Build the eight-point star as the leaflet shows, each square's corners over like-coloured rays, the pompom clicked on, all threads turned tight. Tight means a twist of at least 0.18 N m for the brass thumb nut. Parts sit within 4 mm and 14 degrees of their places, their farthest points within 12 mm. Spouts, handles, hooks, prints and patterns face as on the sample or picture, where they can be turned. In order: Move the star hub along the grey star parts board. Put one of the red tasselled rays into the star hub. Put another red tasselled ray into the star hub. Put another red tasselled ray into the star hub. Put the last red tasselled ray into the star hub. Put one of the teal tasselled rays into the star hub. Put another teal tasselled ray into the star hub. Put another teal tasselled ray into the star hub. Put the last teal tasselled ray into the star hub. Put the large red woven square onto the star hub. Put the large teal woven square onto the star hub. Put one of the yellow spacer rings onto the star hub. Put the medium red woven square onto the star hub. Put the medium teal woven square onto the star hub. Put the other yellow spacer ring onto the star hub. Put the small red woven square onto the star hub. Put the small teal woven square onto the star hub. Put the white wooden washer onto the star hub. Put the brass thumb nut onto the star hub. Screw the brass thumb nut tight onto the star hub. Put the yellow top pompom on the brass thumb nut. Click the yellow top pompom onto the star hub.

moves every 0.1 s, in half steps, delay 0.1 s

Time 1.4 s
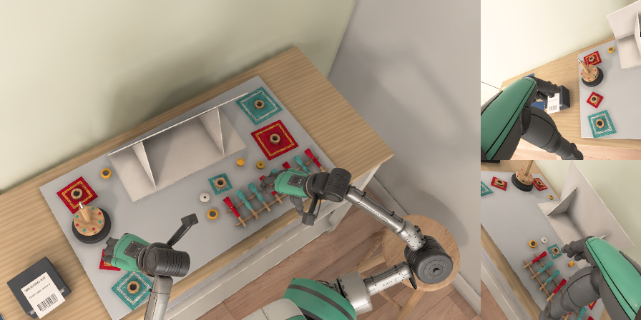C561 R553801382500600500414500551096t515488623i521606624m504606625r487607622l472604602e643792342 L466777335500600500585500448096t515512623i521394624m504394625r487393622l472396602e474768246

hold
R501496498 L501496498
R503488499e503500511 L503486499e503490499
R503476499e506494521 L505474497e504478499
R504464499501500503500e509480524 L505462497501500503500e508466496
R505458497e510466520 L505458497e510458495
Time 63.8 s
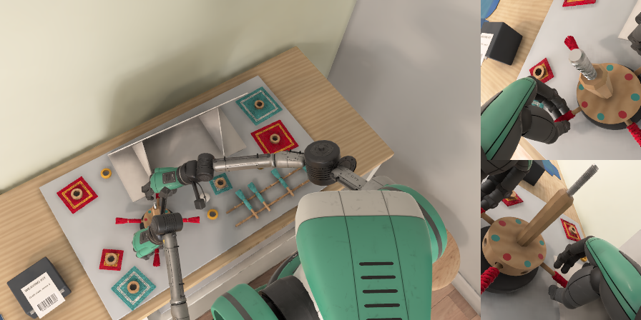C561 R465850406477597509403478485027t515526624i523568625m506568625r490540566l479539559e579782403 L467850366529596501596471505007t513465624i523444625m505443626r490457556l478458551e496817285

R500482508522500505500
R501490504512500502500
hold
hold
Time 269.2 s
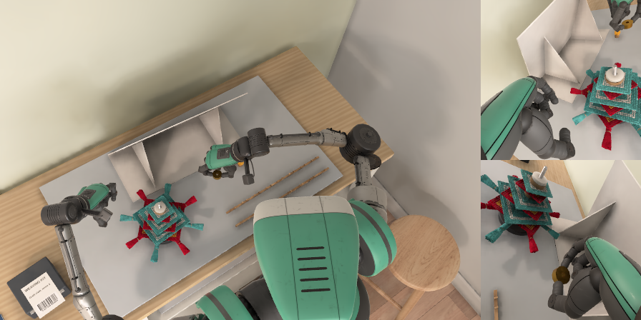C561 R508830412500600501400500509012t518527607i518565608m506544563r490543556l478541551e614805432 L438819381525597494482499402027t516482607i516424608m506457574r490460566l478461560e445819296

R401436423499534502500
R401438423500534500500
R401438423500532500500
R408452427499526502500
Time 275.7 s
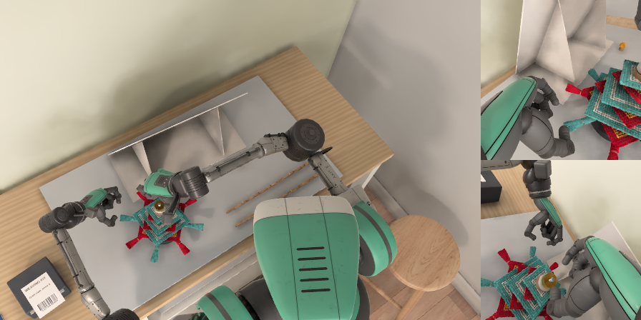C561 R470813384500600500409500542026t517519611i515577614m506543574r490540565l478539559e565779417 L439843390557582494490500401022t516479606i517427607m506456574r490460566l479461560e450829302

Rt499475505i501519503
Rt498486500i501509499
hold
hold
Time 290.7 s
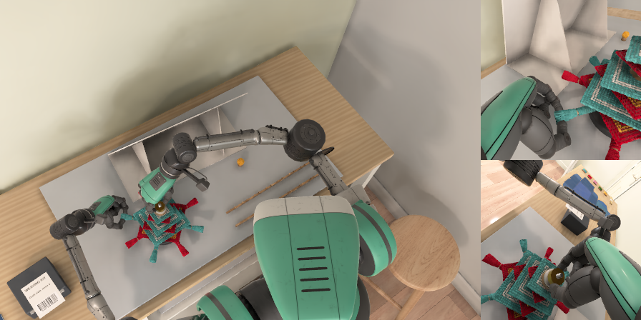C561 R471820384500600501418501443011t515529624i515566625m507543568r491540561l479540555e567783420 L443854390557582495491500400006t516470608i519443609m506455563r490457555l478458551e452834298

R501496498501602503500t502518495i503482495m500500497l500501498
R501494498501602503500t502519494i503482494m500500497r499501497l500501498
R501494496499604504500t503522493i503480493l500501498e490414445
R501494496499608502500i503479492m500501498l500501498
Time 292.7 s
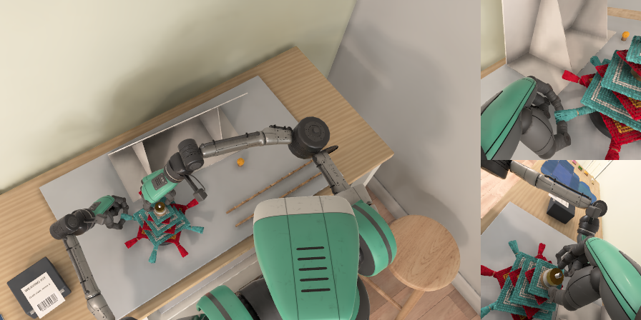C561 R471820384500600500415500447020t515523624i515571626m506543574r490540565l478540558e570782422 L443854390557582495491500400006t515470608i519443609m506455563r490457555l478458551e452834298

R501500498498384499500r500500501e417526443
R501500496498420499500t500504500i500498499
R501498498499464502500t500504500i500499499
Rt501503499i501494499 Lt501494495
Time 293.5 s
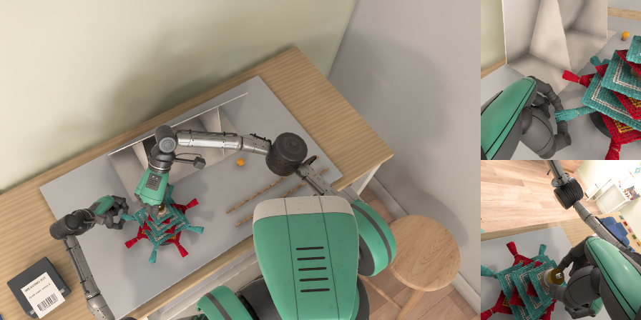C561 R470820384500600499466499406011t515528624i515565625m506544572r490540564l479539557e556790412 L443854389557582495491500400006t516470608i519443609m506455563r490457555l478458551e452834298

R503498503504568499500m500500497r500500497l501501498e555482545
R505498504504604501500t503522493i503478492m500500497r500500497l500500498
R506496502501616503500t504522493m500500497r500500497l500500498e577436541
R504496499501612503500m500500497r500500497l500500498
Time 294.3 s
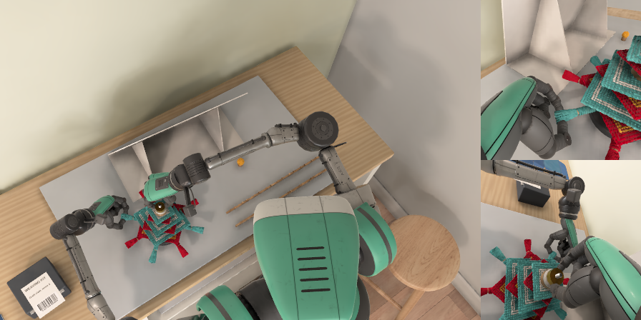C561 R471820384501600501400501503010t513529624i515564626m506544565r490541558l479540552e573770419 L443854390557582494490500400006t516470608i519443609m506455563r490457555l478458551e452834298

R500492492501616504500t506521493m500501498r499501499l500501499e455432423
R500492492501620503500e434466423
R498494493501598503500t503511497i501488497m500500499e437504447
R497496497501554503500t499500500i500501500m500499501r501499501l500499501e457524478
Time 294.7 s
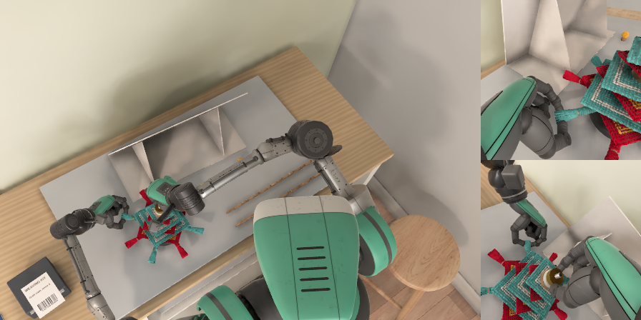C561 R472821383501600500432501574011t514529624i515564626m506545563r490542557l478541551e565758406 L443854390557582495490500400006t516470608i519443609m506455563r490457555l478458551e452834298

Rt499499500
Rt501499500i501501500 Lt500493494i502517490
R498498499500474500500t501499500i500501500e509528530
R498500499501428498500t501498500i500502500e533558569
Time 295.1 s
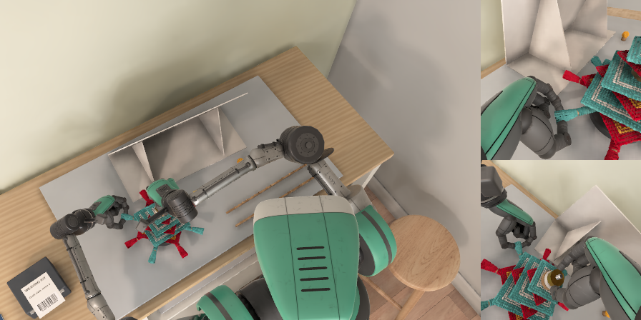C561 R471820383501600501442500582015t512526624i515567626m506544564r491540558l478540552e560761403 L443854390557582495490500400006t516470608i519443610m506455563r490457555l478458551e452834298

R499502504499394497500t501495500i500505499m500500504r500499502l501500502
R500500506501382498500t502496500i500504499m500500506l500500503
R501500503500382500500t502498500m500499507r499501505l500499503e546558554
R500500500498388499500m500500506r499500504l501498503
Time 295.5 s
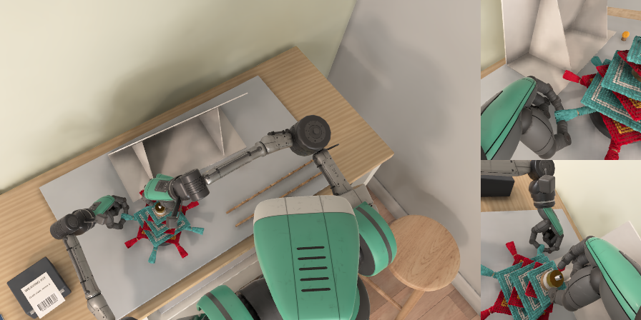C561 R471820383502600501403501524021t514522624i515572625m506544568r491540560l478540554e568772417 L443854390557582495491500400006t516469608i519443610m506455563r490457555l478458551e452834298

R500500500498392499500m500499503l501498503e508558521
R498500499498394499500i500499500m500500502r500500502
R498500499498392499500t500501500i500500501m500500502r500500503l500501503e462550486
R501502498499386497500t500505500i500496500
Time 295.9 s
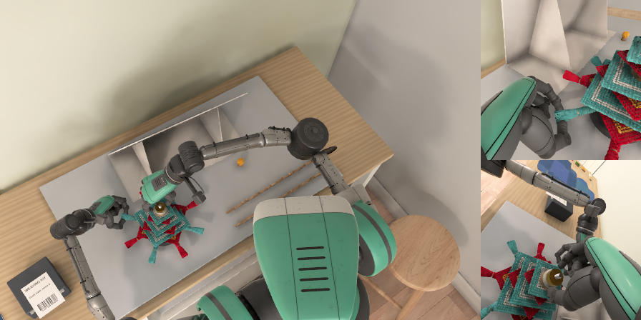C561 R470820383501600501413501451020t515522624i515572625m506543573r490540564l479538558e570784422 L443854390557582495491500400006t516469608i519443610m506455563r490457555l478458551e452834298

R501500498499380497500i500495500e423520444
R501502496498410499500t500504500i500494500e434500450
R499498497498456499500t500504500i500495500
Rt500499500i500495500
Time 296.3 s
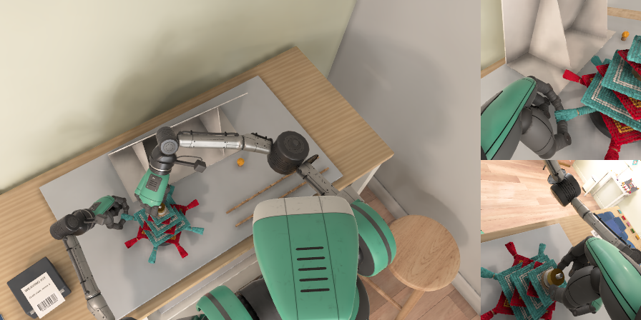C561 R470820383501600500464501407014t515526624i515567626m506543574r490540566l479539560e557789413 L443854390557582494490500400006t516469608i519443610m506455563r490457555l478458551e452834298

Ri500494500
Rt501507498i501493498l500500499
R499500502501536503500t501516496i502485495m500500497r500500498l500500497
R501500504503582503500t502523493i504478491r500500497l501500497e569482553
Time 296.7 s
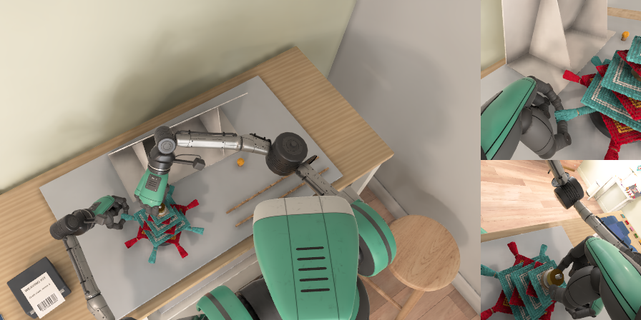C561 R470820383501600501464501407012t515527624i515564626m506543574r490540566l479539559e556788412 L443854389557582495491500400006t516469608i519443610m506455563r490457555l478458551e452834298

R505498504501608504500t502523493m500500497r500500497
R504496501501610504500i503478492m500500497r500500497l501501498e573432533 L502498501
R502496501499608504500m500500497r500500497l500500498e552410508
R502496501499606504500t505522493m500500497r500500497l500500498 Lt501494495
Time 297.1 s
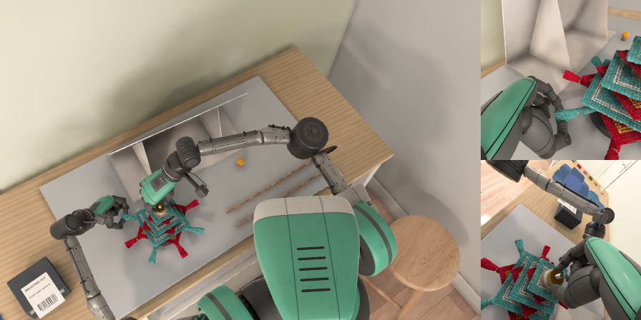C561 R471820383500600501412501453010t513528624i516564625m506543570r490540562l479540556e569782421 L443854390557582495491500400005t516469608i519443610m506455563r490457555l478458551e452834298

R503494499499604504500m500500497r500500497l500500498
R503494497499606502500e491410447
R501494496499612502500m500500497r500501497l500501498
R502492494501618503500
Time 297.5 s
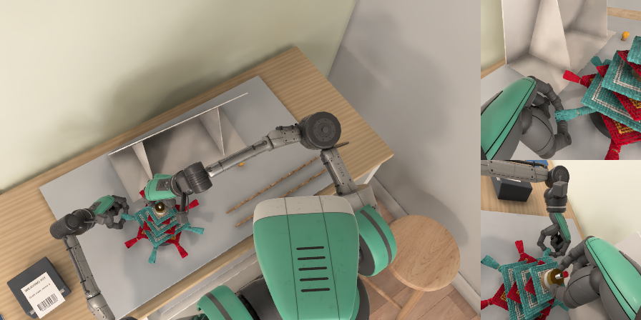C561 R471821383500600500401500516010t514528624i515564625m506543567r490540559l479540554e572763415 L443854390557582494490500400006t516469608i519443610m506455563r490457555l478458551e452834298

R502492494501620503500t504520494i504480493m500500498e431484432
R500494494501590503500t502509498i502491498m500501500r500500501e439520462
R497494495499544502500t501500500i499500500m500500502r500499501l500499501e464528489
R499496497500512500500t501499500i499501500m500500502
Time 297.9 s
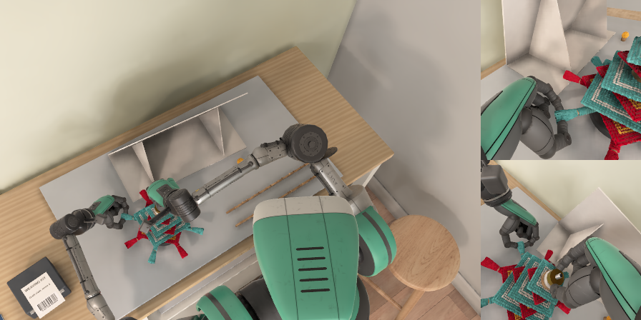C561 R471821383499600500439499579011t513528624i516564626m506544564r490540557l479541552e562758404 L443854390557582495490500400006t516469608i519443610m506455563r490457555l478458551e452834298

R501496498501500498500t501498500i499501500
R501500498501466498500t501498500i500502500e515522532
R500502500501418498500t501496500i500503500
R501502504499388497500i500505499m500500502r500500503l500500503 L502500501
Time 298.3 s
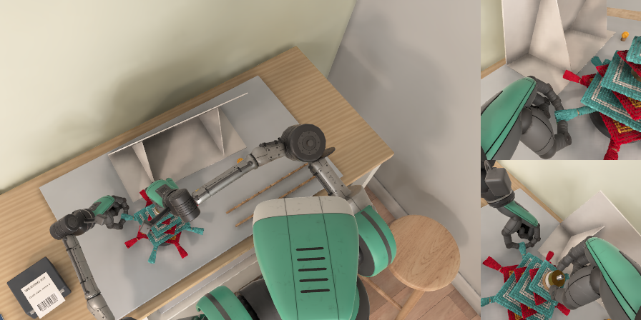C561 R471820383500600501431499573015t514525624i515567626m506544566r490539558l478540553e561761405 L443854389557582495490500400006t516469608i519443610m506455563r490457555l478458551e452834298

R501500504499380497500i500504499e556552568
R499500502501384498500m500500506r500500503
R498500499500388500500m500500506r500501504l501500502
R500502500498392499500
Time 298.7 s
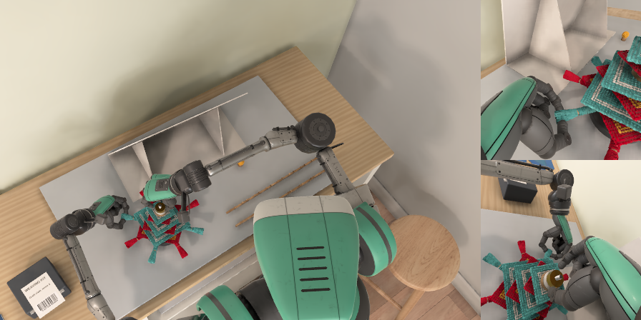C561 R471820383501600501400501500020t515522624i515572625m507543571r490539562l478540556e571772419 L443854390557582495491500400006t516469608i519443610m506455563r490457555l478458551e452834298

R500502500498394499500i500499500r500501503l500500502
R500502500499392497500t501502500m500500501r499500502l500500503
R501502498499384497500t501505500i500496500
R501500496498384499500t500505500r500500501e421520444
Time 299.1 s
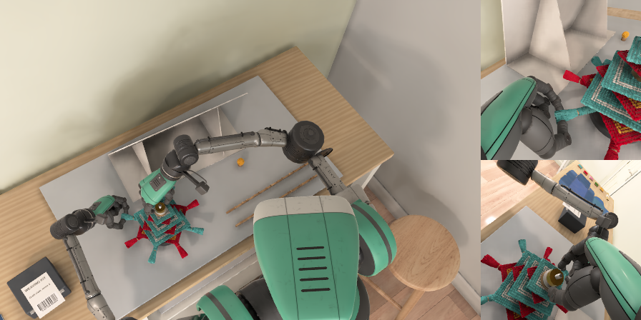C561 R470820383500600501427501432019t515523624i515571625m507543574r490540566l478539559e567787421 L443854390557582494491500400006t516469608i519443610m506455563r490457555l478458551e452834298

R501500496497418501500t500504500i500496500
Rt500499500i500496500
R503500499502492501500i500496500
Rt500499500i500496500
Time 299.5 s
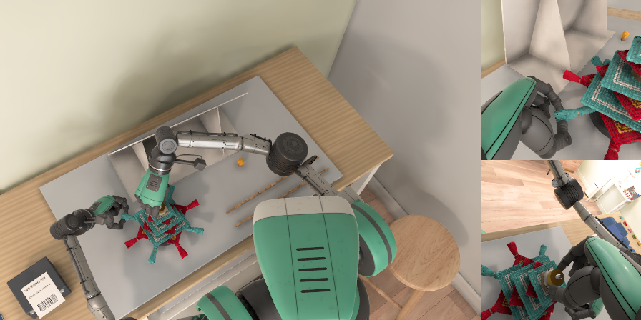C561 R470820383499600500466499406015t515525624i515567625m507543574r490540566l479539560e556790412 L443854390557582495490500400006t516469608i519443610m506455563r490457555l478458551e452834298

Rt500503499i500498499
Rt501512497i501490497m500500498r500500498l500500498
Rt502520494i503482494m500500497r500500497
R499498502t502523494i503479493m500500497l501500497
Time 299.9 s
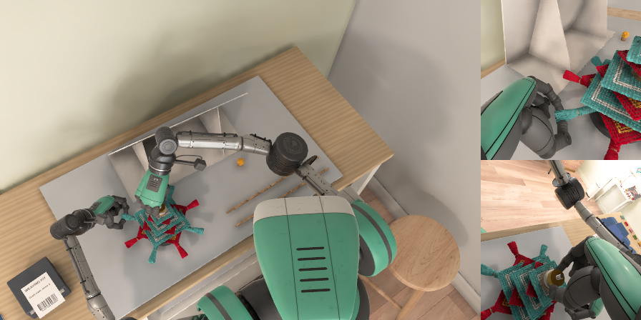C561 R470820383499600500466500406012t515527624i515565625m507543573r490540565l478539559e556790412 L443854390557582495490500400006t516469608i519443610m506455563r490457555l478458551e452834298

Rt502522494m500500497r500500497 L503498499
R501498503m500500497r500500497l501501498
Rm500500497r500500497l501500498
Ri504479492m500500497r500500497l500500498
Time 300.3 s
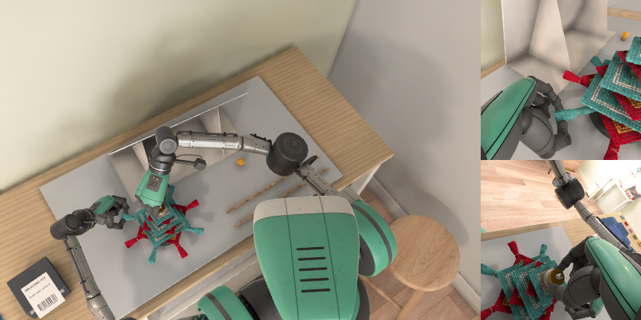C561 R470820383499600500466500406011t515528624i515565625m507543569r490540562l479540556e556790412 L443854389557582495491500400006t516469608i519443610m506455563r490457555l478458551e452834298

hold
R499498502500522500500m500500497r500501497l500500498
R499498502501568498500e552484541
R501498503500604500500t501520493m500500497l500501498 L500498500t501493494i502517490
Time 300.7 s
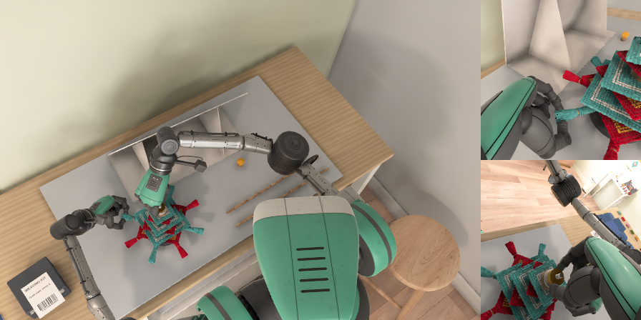C561 R470820383500600500462500408011t516528624i516564625m507544566r491540559l479540554e557790413 L443854389557582495491500400006t516469608i519443610m506455563r490457555l478458551e452834298

R504496501499616502500m500501498r499501498e577434541
R503496499501612503500
R503494499501608503500
R503494499501606503500r500502499l500501499e517404472
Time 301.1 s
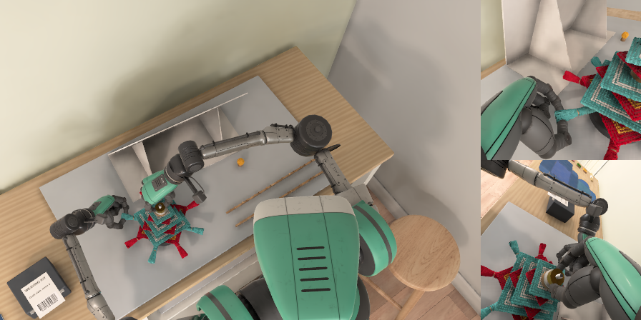C561 R471820383501600500406501467011t515528624i516564625m507544563r490541556l478541552e571779421 L443853389557582495490500400005t517469607i519442610m506455563r490457555l478458551e452834298

R501494496501608503500
R502492494501610503500
R502492494501616503500e457434424
R502492494501622503500t505520494e437464421
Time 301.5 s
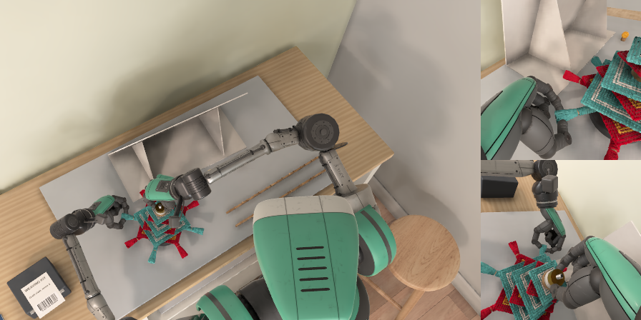C561 R471821383501600499409501540011t513528624i516565625m507544563r490543556l478542551e571762413 L443854390557582494490500400005t517469607i519442610m506455563r490457555l478458551e452834298

R499492496501598503500t503510498i501489497e437504447
R499492497502552501500t499500500i500499500e462522482
Rt499499500i500501500e484518499
Ri500502500
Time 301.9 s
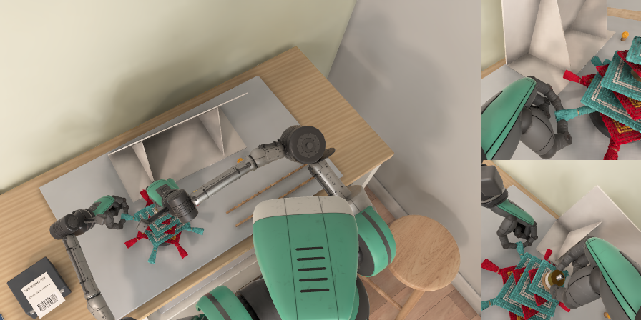C561 R471820383500600500443500582013t512527624i516565625m507544563r490543556l478542551e561760403 L443853389557582495490500400005t517469607i519442610m506455563r490457555l478458551e452834298

R500500500501474498500t501499500i500502500e512514523
R498502499501428498500t501498500i500502500
R499502502499394497500t501497500i501502500
R501500503498382499500i500501500
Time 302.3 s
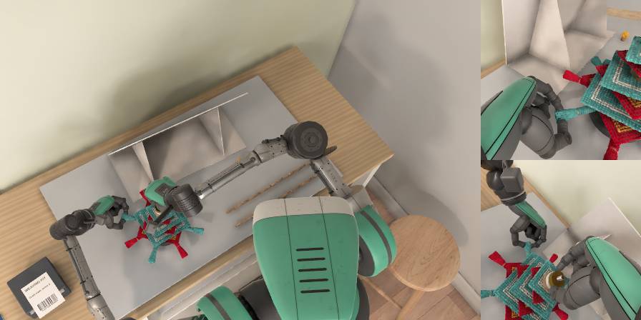C561 R470820383501600500421501561016t513525624i516568625m507544563r490543556l478542551e563763408 L443854389557582495491500400005t517469607i519442610m506455563r490457555l478458551e452834298

R499500502498382499500t500498500i500501500m500500502r500499501l500499501 Lt501494496i503517489
R500500500500384500500
R498500499498388499500t500499500i499501500m500499504r500499502l500500502e503570524
R500502500498390499500t501499500i499501500m500499506r500498506l500499503
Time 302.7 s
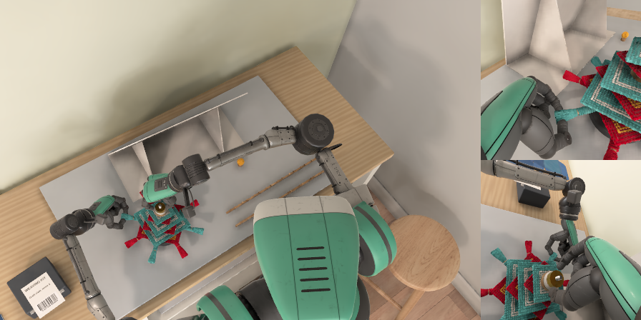C561 R471820383501600501401501484019t513523624i516569625m507544565r490542557l478541552e571776420 L443853389557582495490500400005t517469607i518442610m506455563r490457555l478458551e452834298

R499502497498390499500t502502500i499500500m499499509r500498509l501498507
R501504498498386499500t501505500i499496500
R501502496498382499500e423522446
R501500496498414499500t500504500i500495500m500501501
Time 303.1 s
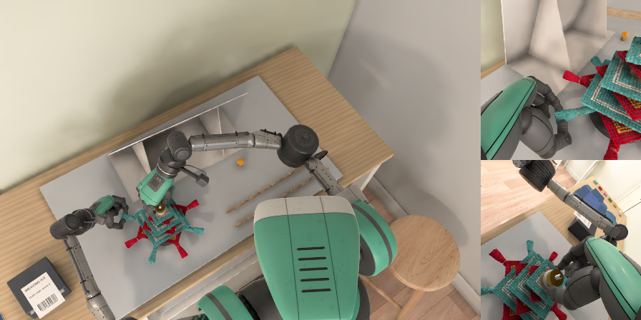C561 R470820383501600500441501419015t515525624i515568625m506543574r490540565l479539559e564789418 L443854389557582494490500400005t517469607i518442610m506455563r490457555l478458551e452834298

R501496498500460500500t500499500i500495500
Ri500495500e494492492
R502498501500500500500t500503499i500498499
Rt501513497i502490497m500500498r500500499l500500499
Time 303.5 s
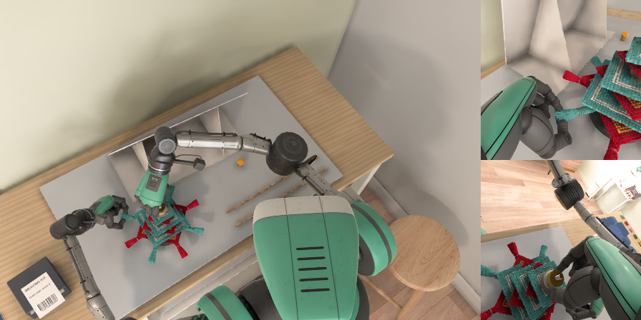C561 R470820383500600500466500406015t515524625i515565626m506544574r490540566l479539559e556789412 L443853389557582494490500400005t517469607i518442610m506455563r490457555l478458551e452834298

R500500500500504500500t502521495i503482494m500500497r500500497l501500497
R500500500502540501500t502525493i503478492m500500497 Lt500494495i504518488
R500498500504586501500i503479492m500500497r500500497l501501497e568474551 L502500501
R500498500501610503500m500500497r500500497 L502500501500500500500
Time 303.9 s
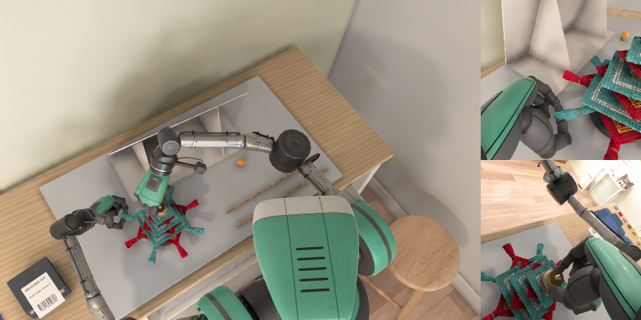C561 R470820383501600500457500410012t515526624i515562625m506544572r490540563l479539557e558788414 L443854389557582494490500400005t517469607i518442610m506455563r490457555l478458551e452834298

R500496500501610504500m500500497r500500497l500500498e567426527
R500496500499606504500t505524492m500500497r500500497l500500498e547406502
R500496500499604502500
R500494500499604502500m500500497r500501497l500501498
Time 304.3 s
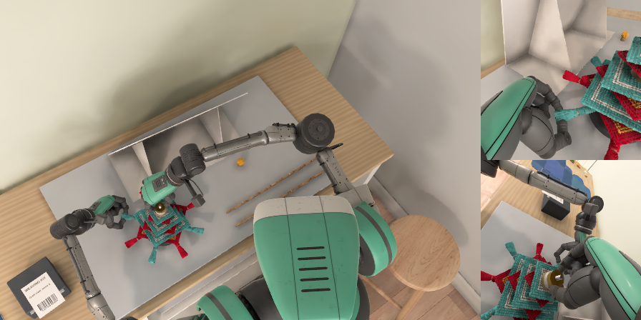C561 R470820383500600501407501464012t513526624i515562625m506544568r490540560l479540554e572775420 L443854390557582494490500400005t516469607i518442610m506455563r490457555l478458551e452834298

R499494497499608502500t505521494i503482494m500500497l500501498e487412441
R499492496499612504500t506524493i504480493m500500497 L501498498
R499492496501618503500m500501497r499501499l500501499
R499494496501620503500t505520494i502482493m500501499e432488430
